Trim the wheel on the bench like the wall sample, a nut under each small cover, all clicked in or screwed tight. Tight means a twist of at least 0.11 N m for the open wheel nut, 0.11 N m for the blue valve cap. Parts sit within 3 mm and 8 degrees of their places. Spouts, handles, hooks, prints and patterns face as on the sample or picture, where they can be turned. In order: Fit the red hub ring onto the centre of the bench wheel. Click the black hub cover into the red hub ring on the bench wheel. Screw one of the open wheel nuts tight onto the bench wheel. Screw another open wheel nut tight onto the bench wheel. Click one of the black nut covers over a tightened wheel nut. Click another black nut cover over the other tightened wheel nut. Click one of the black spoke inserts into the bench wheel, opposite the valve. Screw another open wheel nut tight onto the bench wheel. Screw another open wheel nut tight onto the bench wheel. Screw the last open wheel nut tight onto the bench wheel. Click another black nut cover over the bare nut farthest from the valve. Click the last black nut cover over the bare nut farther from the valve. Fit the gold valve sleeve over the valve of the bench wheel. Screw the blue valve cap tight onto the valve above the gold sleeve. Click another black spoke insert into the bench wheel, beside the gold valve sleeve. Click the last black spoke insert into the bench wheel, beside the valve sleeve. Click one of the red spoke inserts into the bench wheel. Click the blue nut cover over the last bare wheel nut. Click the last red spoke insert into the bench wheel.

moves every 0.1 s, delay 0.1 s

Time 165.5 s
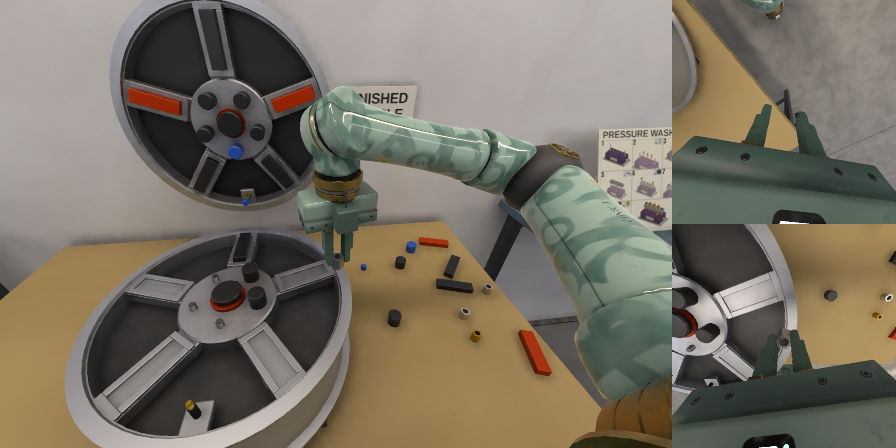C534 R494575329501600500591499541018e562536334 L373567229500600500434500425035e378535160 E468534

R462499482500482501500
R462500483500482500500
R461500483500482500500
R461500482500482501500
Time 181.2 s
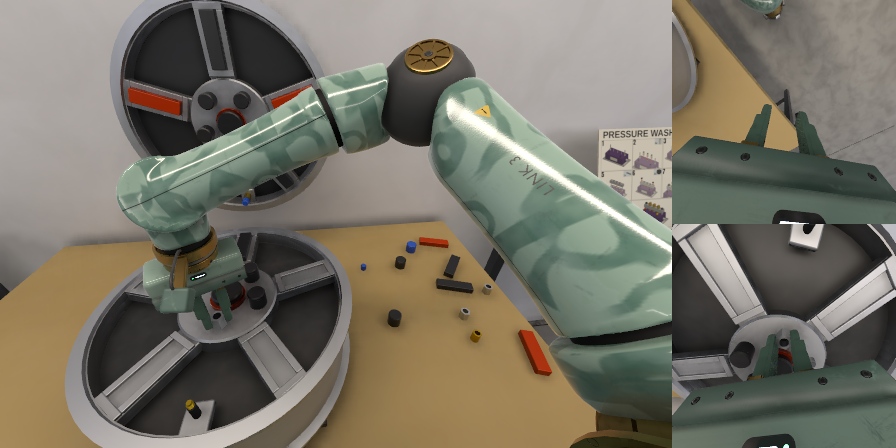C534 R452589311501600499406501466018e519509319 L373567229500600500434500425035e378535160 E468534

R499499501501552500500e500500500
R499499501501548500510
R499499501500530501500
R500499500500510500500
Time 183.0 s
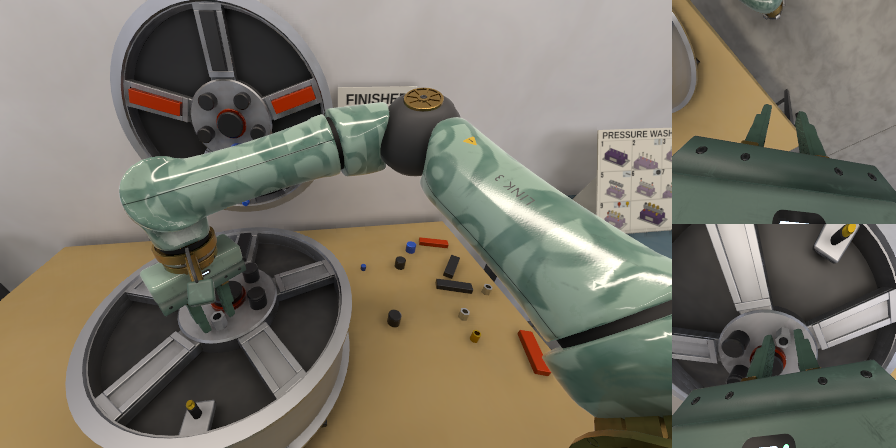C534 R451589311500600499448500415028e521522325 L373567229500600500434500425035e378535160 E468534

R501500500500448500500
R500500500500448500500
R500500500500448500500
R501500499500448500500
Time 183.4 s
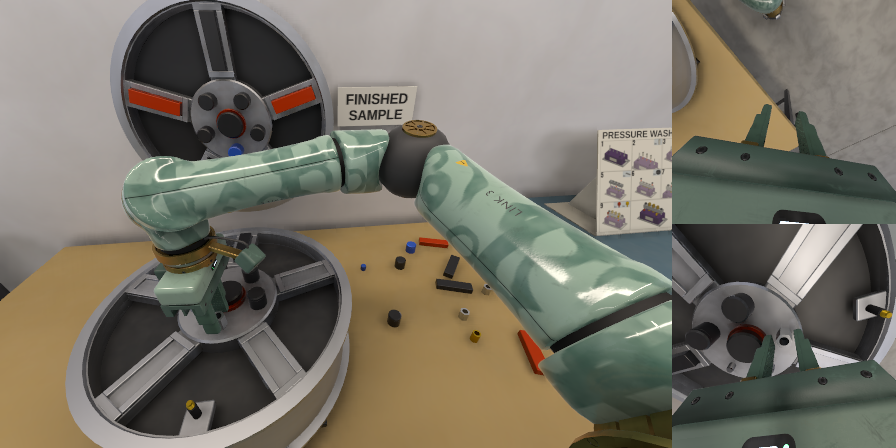C534 R451589311500600499525499403028e522531328 L373567229500600500434500425035e378535160 E468534

R501500499500448500500
R500500500500448500500
R500500500500448500500
R500500499500447500500
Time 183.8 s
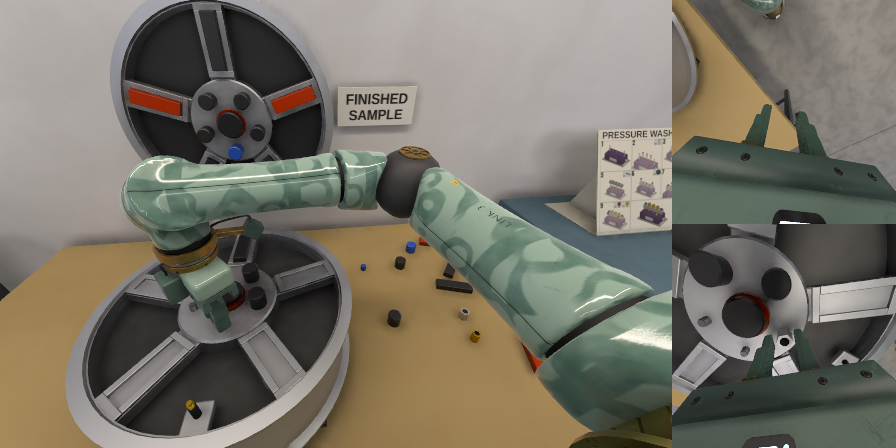C534 R451589311501600499587499451028e521539328 L373567229500600500434500425035e378535160 E468534

R501499499500448500500
R501499499500448500500
R500500500500448500500e498522499
R500500500500448501500
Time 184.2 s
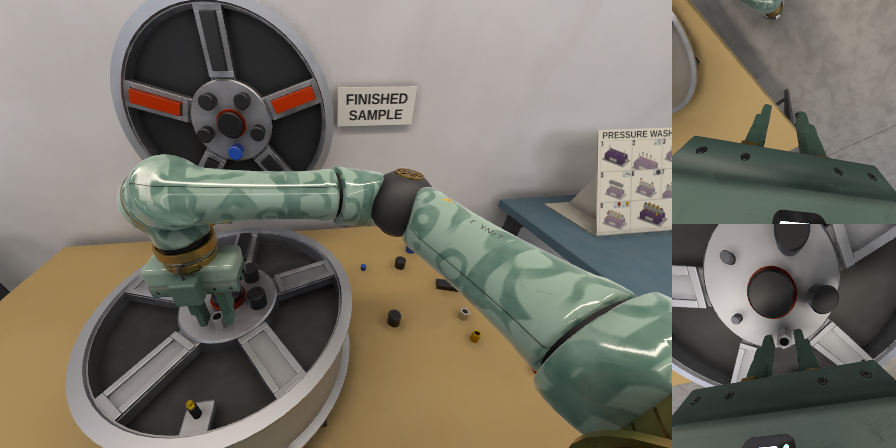C534 R452589311501600499596499529028e520547328 L373567229500600500433500425035e378535160 E468534

R500500500500448501500
R501500499501448500500
R501500499501448500500
R500500499500447500500e498507498
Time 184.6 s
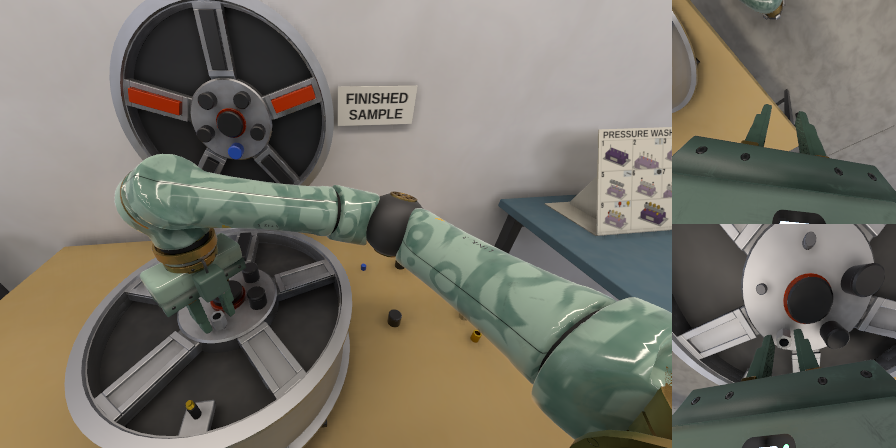C534 R452589311500600500546500589028e519554327 L373567229500600500434500425035e378535160 E468534

R500500500500447500500e499502499
R500499500500452500500e500501499
R501499499500470500500
hold
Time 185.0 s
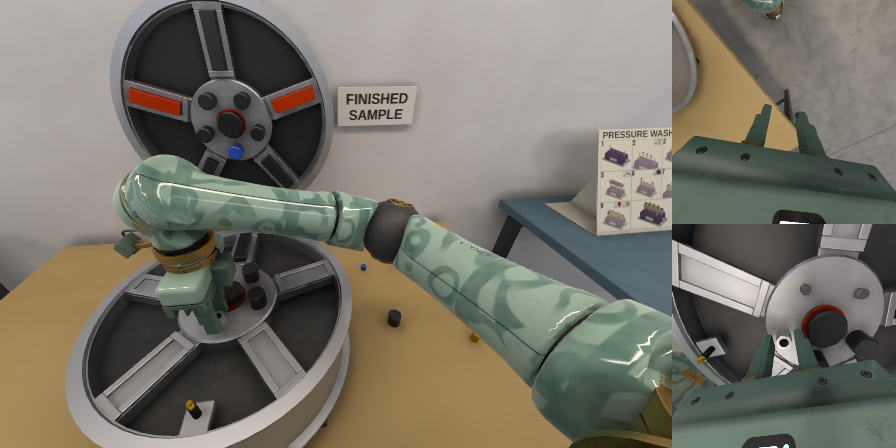C534 R452589311501600500481501598028e518555326 L373567229500600500434500425035e378535160 E468534

R500500500
R500500500500500500472
hold
hold
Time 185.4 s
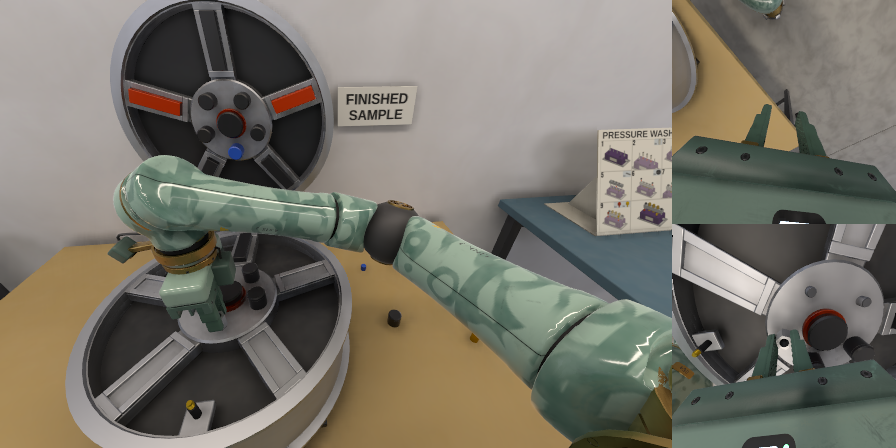C534 R451589311501600500479501598018e518556326 L373567229500600500433500425035e378535160 E468534

R501499500500501500500
hold
hold
R501499500500522500500
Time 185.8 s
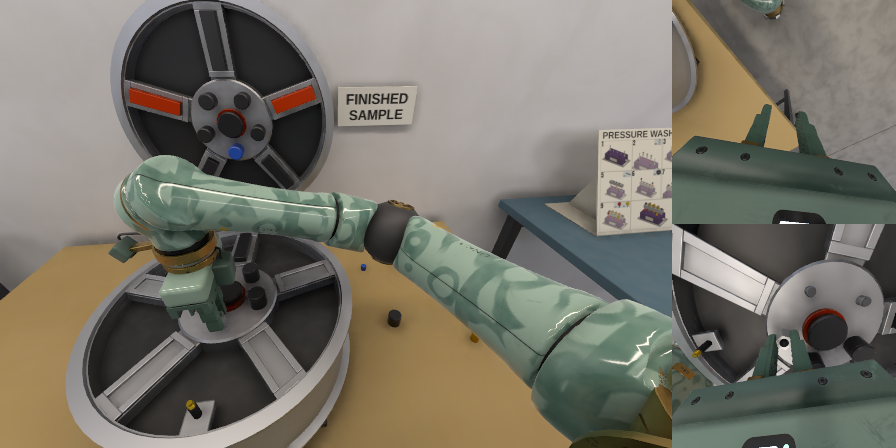C534 R452589311501600499480501598018e519556326 L373567229500600500433500425035e378535160 E468534

R501499500500545500500
R501500500500552500500
R501500500500553500500
R501499499500553499500
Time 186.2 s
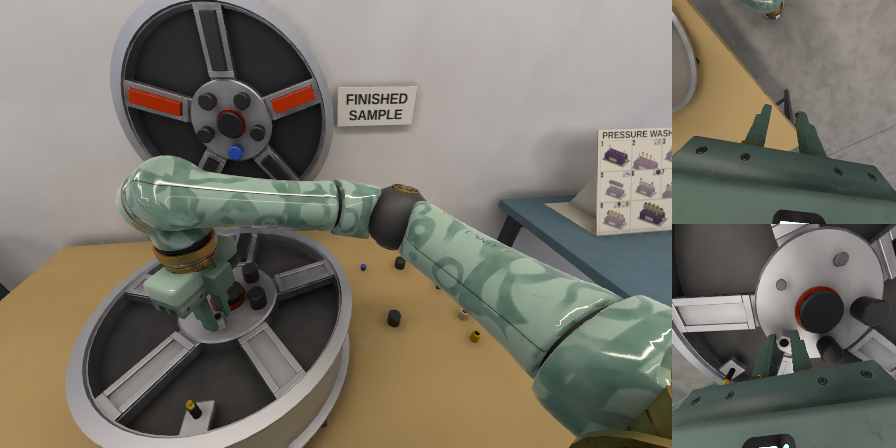C534 R451589311500600499551501586018e520548328 L373567229500600500434500425035e378535160 E468534

R501499499500553499500
R500499499500553500500
R500499499500552500500e501484500
R500499499500552500500
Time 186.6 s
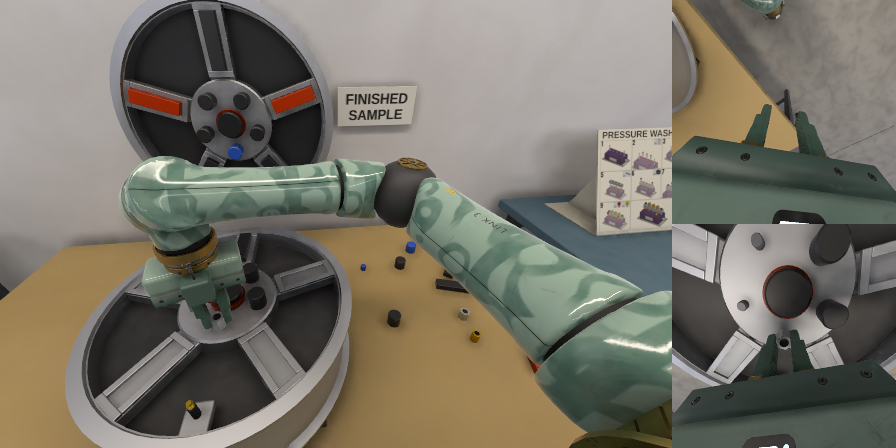C534 R451589311500600499597500523018e521539328 L373567229500600500434500425035e378535160 E468534

R500499499500552500500
R500499499500552500500
R500499499500553500500
R499499499500552500500
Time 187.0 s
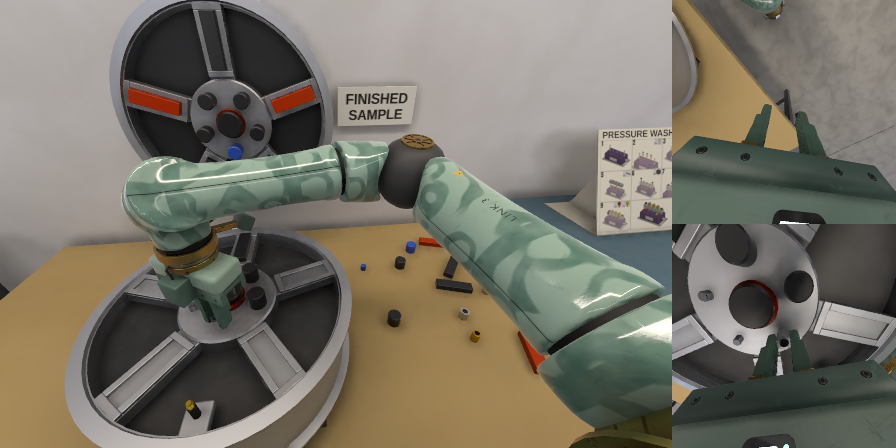C534 R452589311500600499584499445018e522531328 L373567229500600500434500425035e378535160 E468534

R499499499500552500500
R499499499500552500500
R499499499500552500500
R499499500500553500500
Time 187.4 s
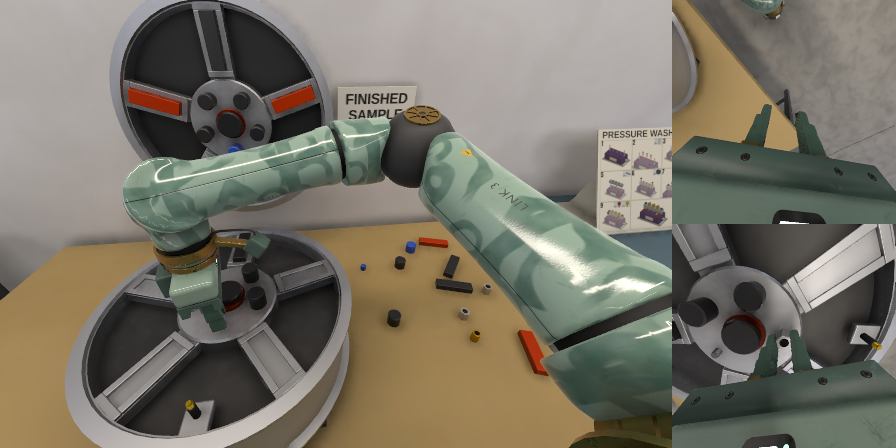C534 R452589311500600500519499402018e521522325 L373567229500600500434500425035e378535160 E468534

R499499500500553500500
R498499500500552500500
R498499500500552500500
R498499500500552501500
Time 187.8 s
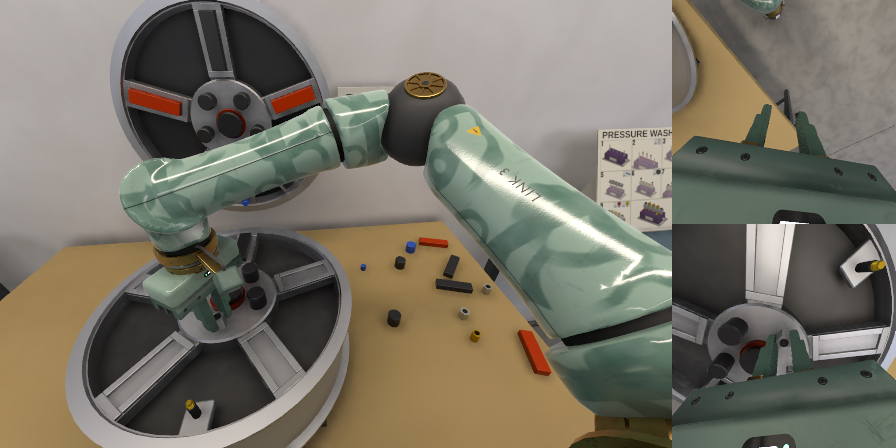C534 R452589311501600499442500418018e520514322 L373567229500600500434500425035e378535160 E468534

R499499501500552500500
R499499501500552500500e497486491
R499499501501553501500e498496497
R499499501501552500500e499499499
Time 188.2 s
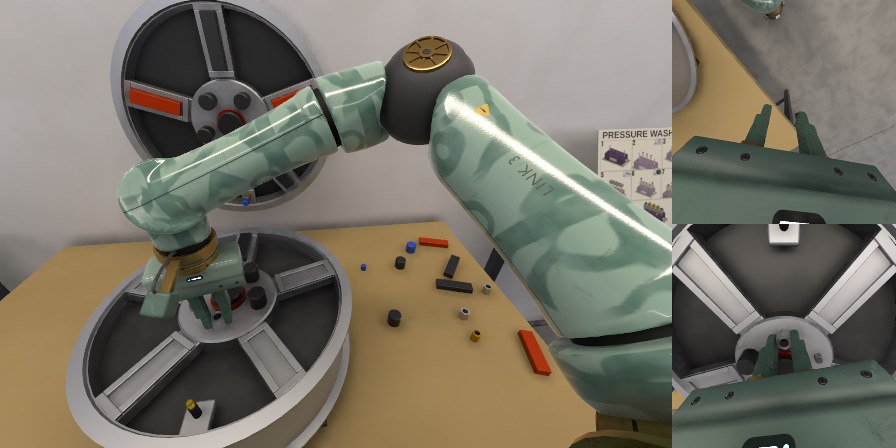C534 R452589311501600499401501485018e519509319 L373567229500600500433500425035e378535160 E468534

R499499501500548500510e497497497
R499499501501530500500
R500500500501510500500
hold
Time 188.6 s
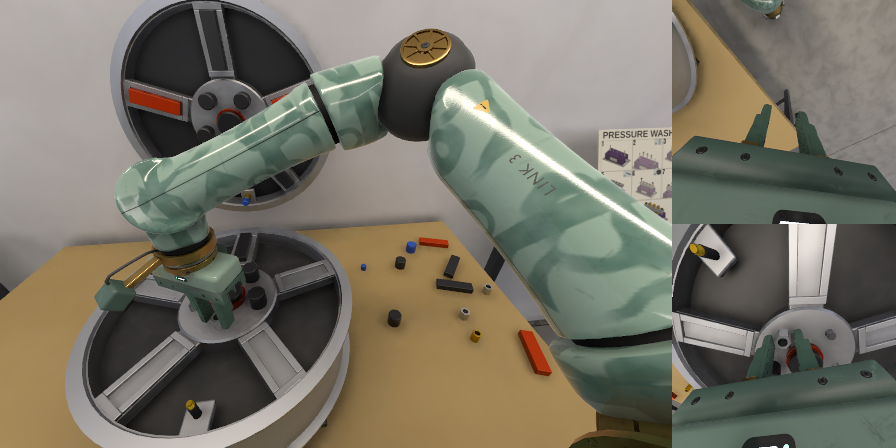C534 R452589311501600500405501532028e518507317 L373567229500600500433500425035e378535160 E468534

hold
R501499499500477500500
R500500499500455500500
R501500501500448500500
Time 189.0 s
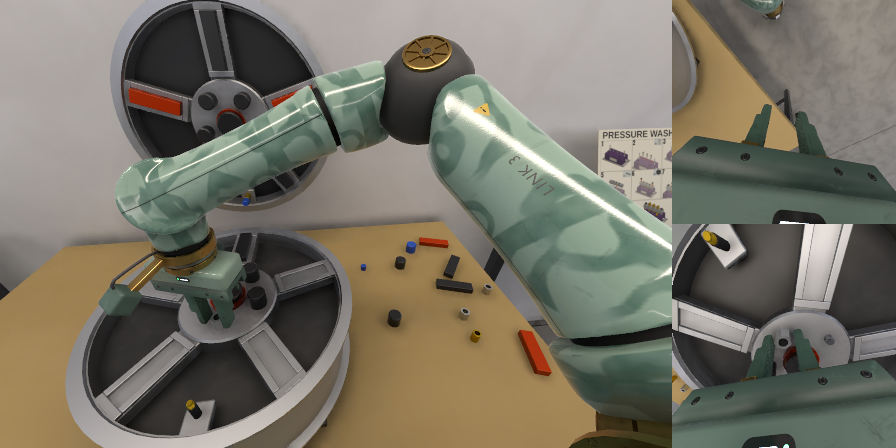C534 R452589311500600500400500498028e520511320 L373567229500600500433500425035e378535160 E468534

R501500500500448500500
R500500499500448500500
R500500500500448500500
R501500500500448500500
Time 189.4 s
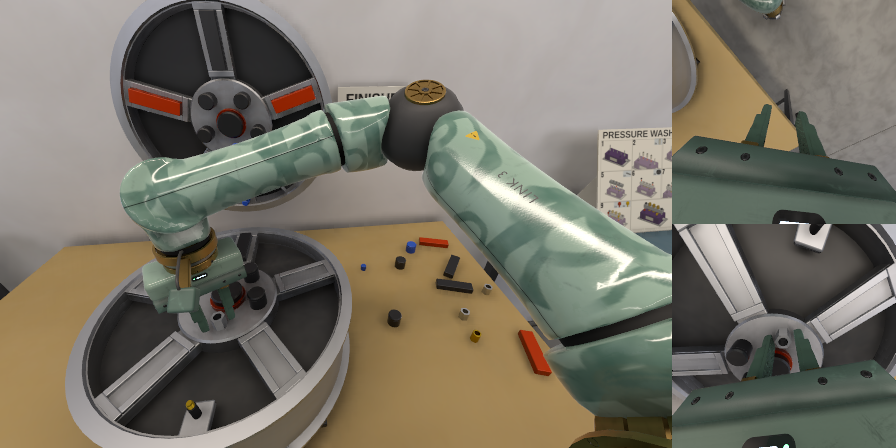C534 R452589311500600500432500427028e521520325 L373567229500600500434500425035e378535160 E468534

R501500500500448500500
R500500499500447500500
R500500499500448500500
R500499499501448500500
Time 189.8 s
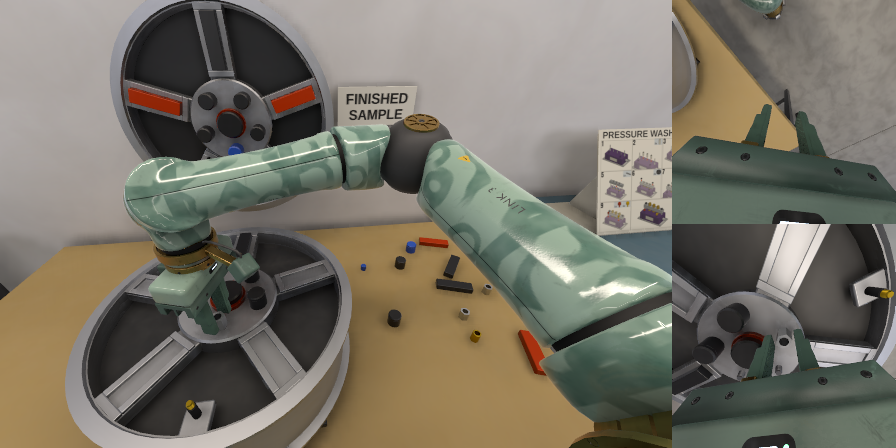C534 R452589311500600499505499400028e522529327 L373567229500600500434500425035e378535160 E468534

R500499500501448500500
R501500500500448500500
R501500500500448500500
R500500500500448500500
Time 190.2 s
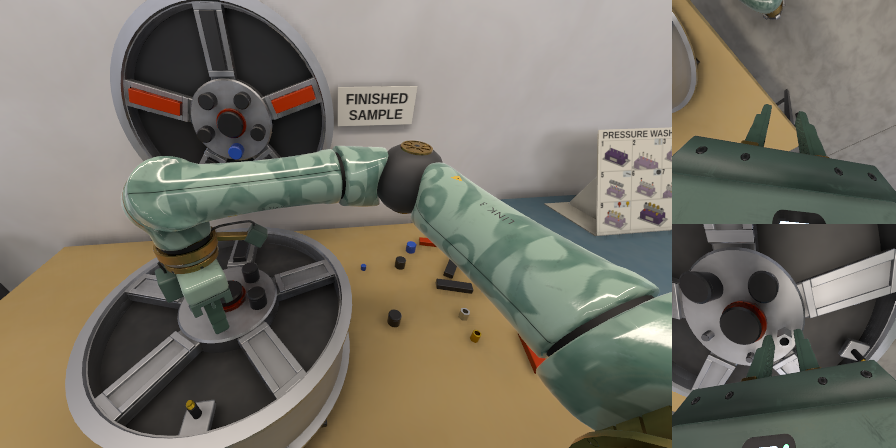C534 R452589311500600499576499435028e522537328 L373567229500600500434500425035e378535160 E468534

R500500499500448500500
R501500499501448500500
R501500499501448500500
R500500499500447500500e496521498
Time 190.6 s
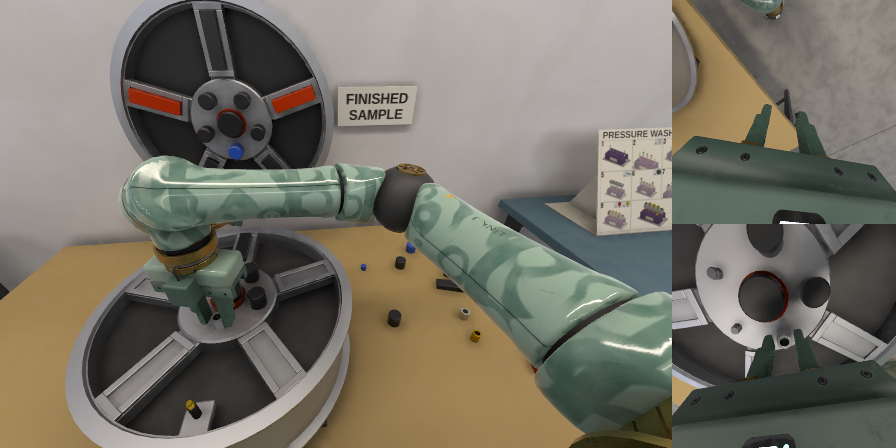C534 R452589311500600499600500509028e521545328 L373567229500600500434500425035e378535160 E468534

R500500499500447500500
R500500500500448500500
R501499500500448500500
R501500500500448500500
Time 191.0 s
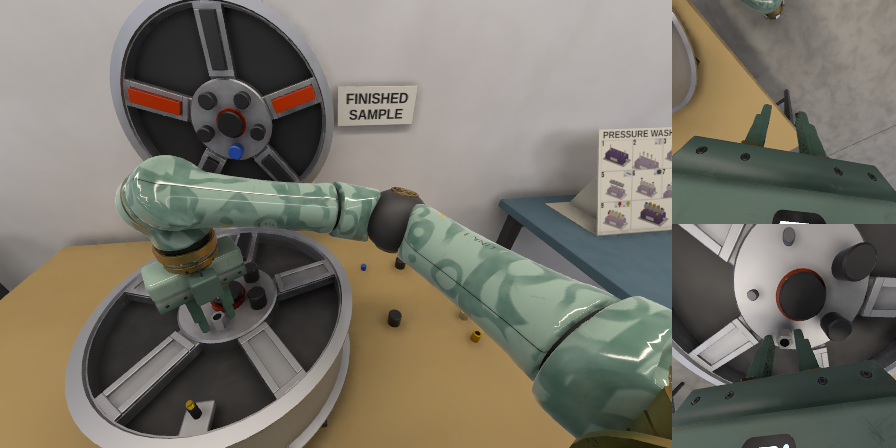C534 R452589311501600499562500578028e519553327 L373567229500600500434500425035e378535160 E468534

R500500499500448500500e497510497
R500500499500448500500e499503499
R501499500500451500500e500500500
R501500500500470500500
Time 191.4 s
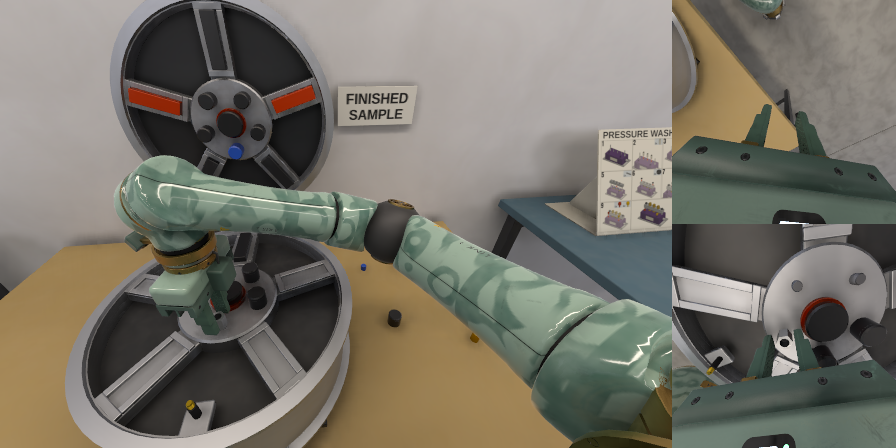C534 R452589311501600499488501599028e519555326 L373567229500600500433500425035e378535160 E468534

R500500500500490500500
hold
R500499500500501500472
hold
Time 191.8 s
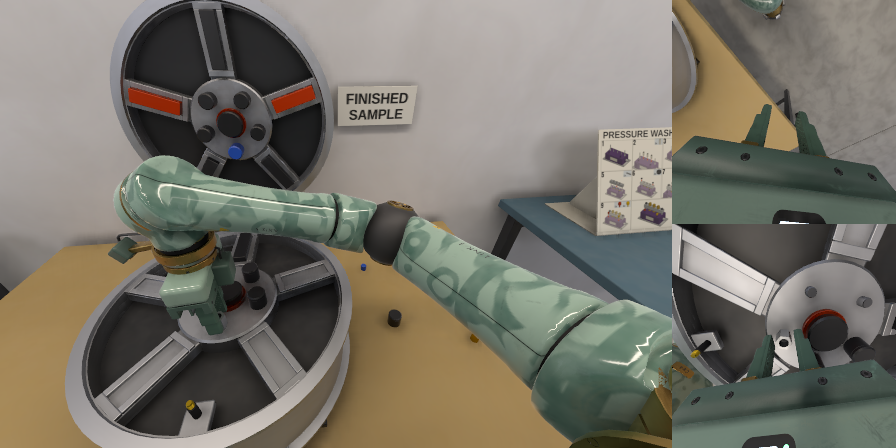C534 R452589311501600499480501598020e518556326 L373567229500600500433500425035e378535160 E468534

hold
hold
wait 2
R501499500501522500500
R501499500501544500500
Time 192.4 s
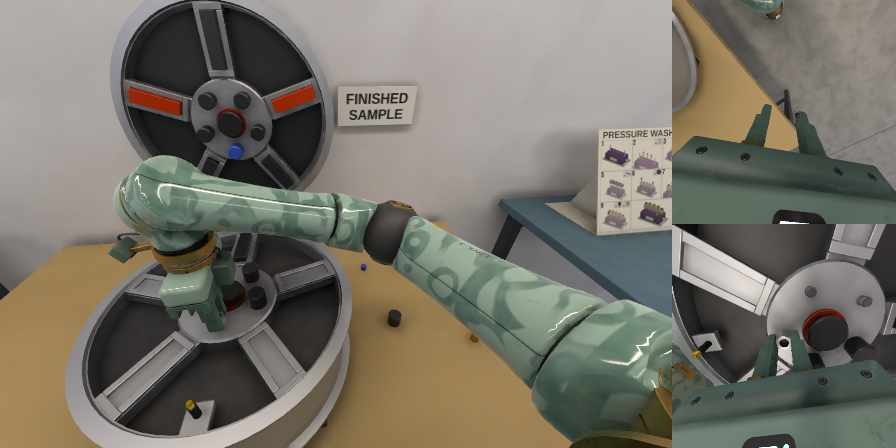C534 R451589311501600499485501599018e519554327 L373567229500600500434500425035e378535160 E468534

R501499500500552500500
R501499500500553500500
R501499499500553500500
R501499499500553500500
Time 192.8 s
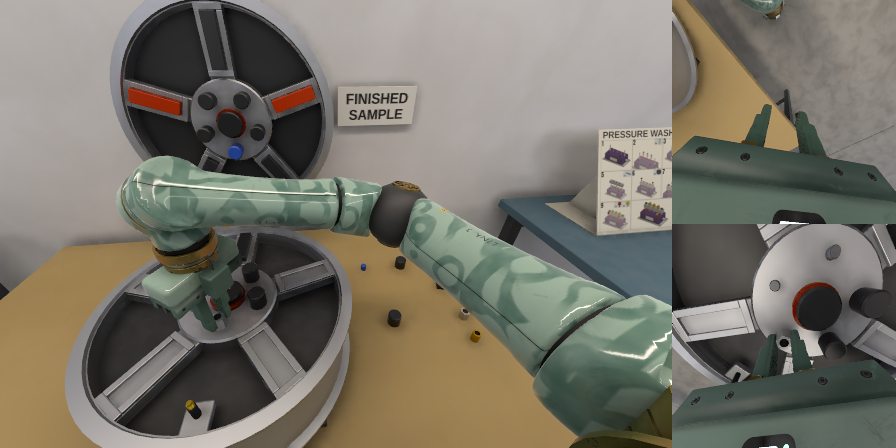C534 R451589311500600499559501581018e521545328 L373567229500600500434500425035e378535160 E468534

R500499499500552499500
R500499499500552499500
R500499499500552500500
R500499499500553500500
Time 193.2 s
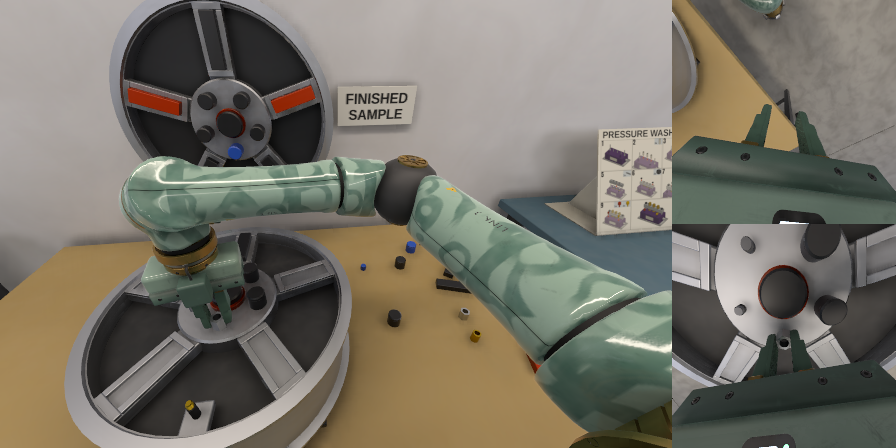C534 R452589311500600499599500513018e522536328 L373567229500600500434500425035e378535160 E468534

R500499499500553500500
R500499499500552500500
R499499499500552500500
R499499499500552500500
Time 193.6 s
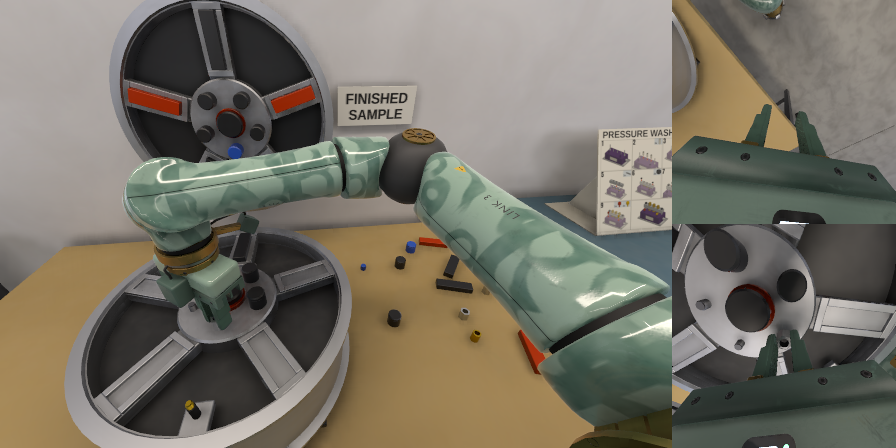C534 R452589311500600499578499437018e522528327 L373567229500600500434500425035e378535160 E468534

R499499499500552500500
R499499499500552500500
R498499499500552500500
R498499500500552500500
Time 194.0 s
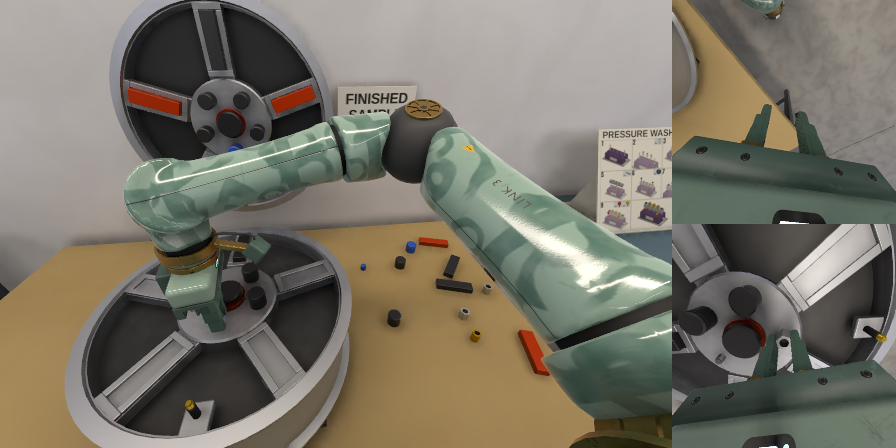C534 R452589311500600499509499400018e521520324 L373567229500600500434500425035e378535160 E468534

R498499500500553500500
R498499500500553500500
R498499500500552500500
R499499501500552500500
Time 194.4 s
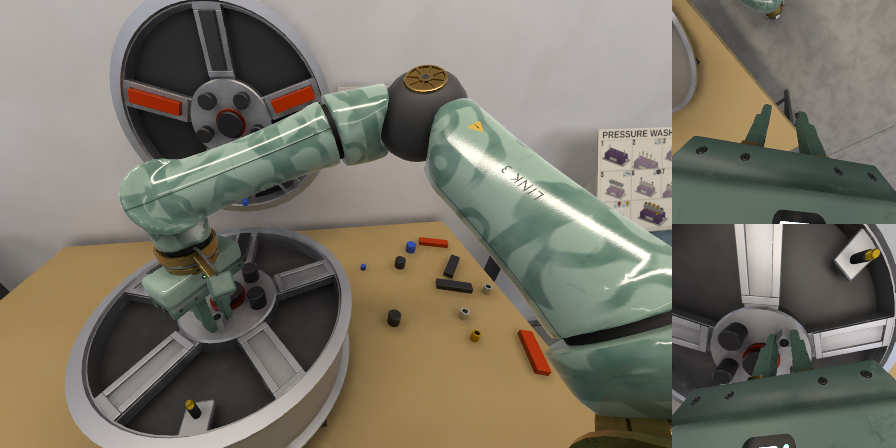C534 R452590311501600499434500425018e519512320 L373567229500600500434500425035e378535160 E468534

R499499501500553501500e497489493
R499499501501552500500e498498498
R499499501501552500500e499501500
R499499501501549501510
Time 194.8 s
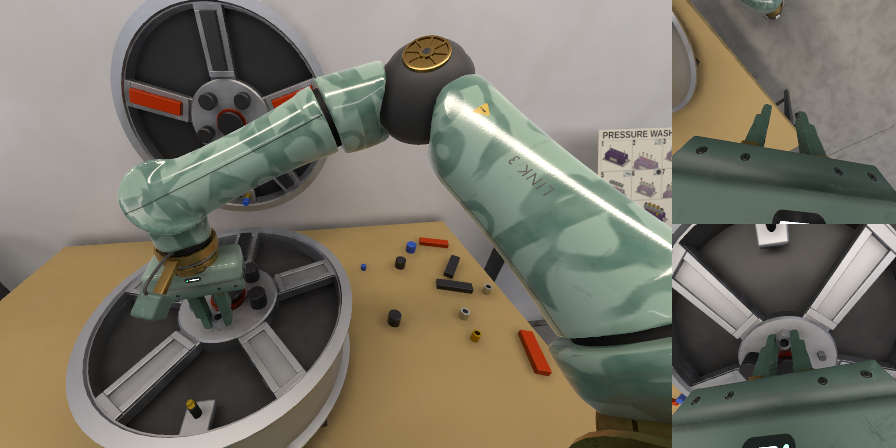C534 R452590311501600499400501495018e519509319 L373567229500600500433500425035e378535160 E468534

R499499501501530500500e500495497
hold
R501500500500501500500
hold
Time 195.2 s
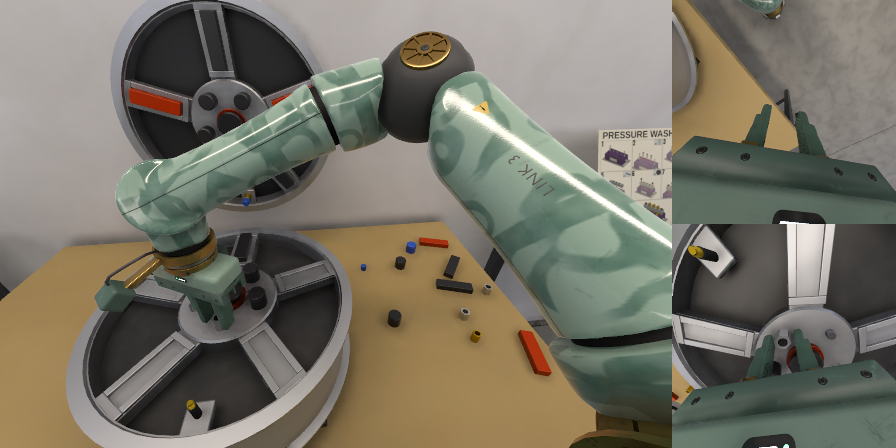C534 R451590311501600500405501532028e518508318 L373567229500600500433500425035e378535160 E468534

hold
hold
R500499499500477500500
R500499499500455500500
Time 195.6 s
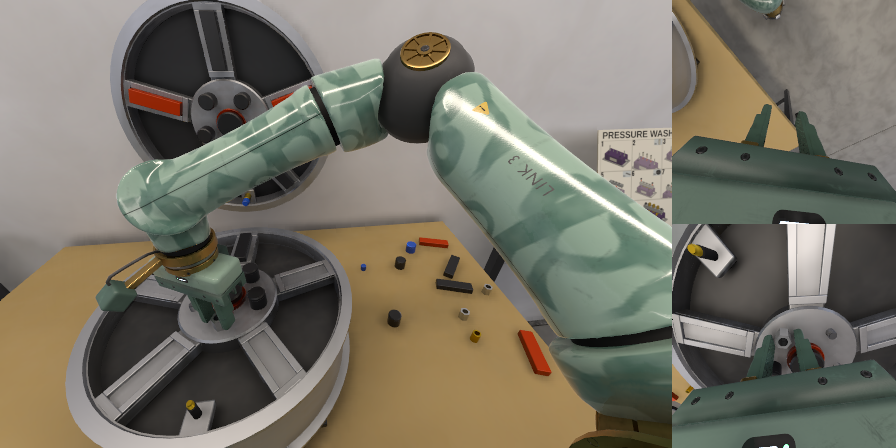C534 R452590311501600500402501518028e519510319 L373567229500600500433500425035e378535160 E468534

R500500500500448500500
R501500500500448500500
R501500499500448500500
R500500500500448500500
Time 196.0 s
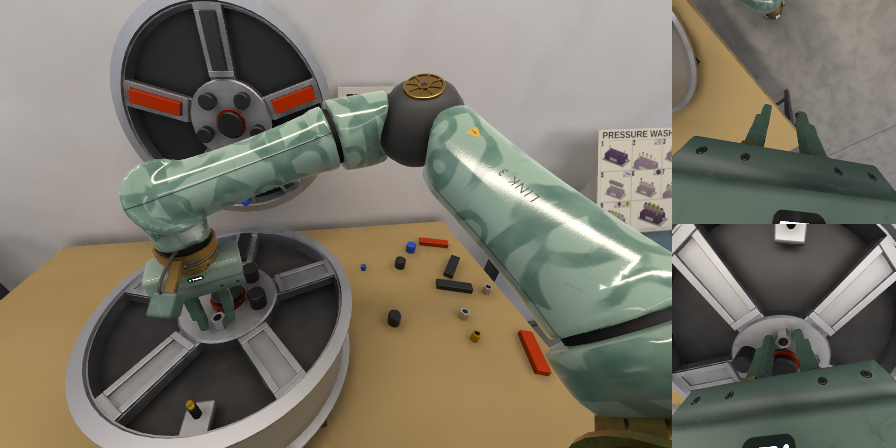C534 R452590311500600500419500442028e521519324 L373567229500600500433500425035e378535160 E468534

R500500500500448500500
R500500500500448500500
R501500499500448500500
R500500499500448500500
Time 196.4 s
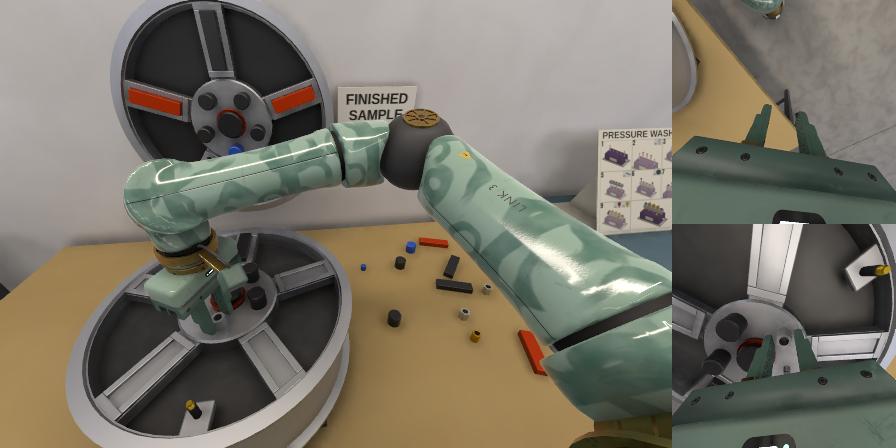C534 R452590311500600499485499401028e522527327 L373567229500600500434500425035e378535160 E468534

R500500499500447500500
R501499500500447500500
R501499500500448500500
R500500499500448500500
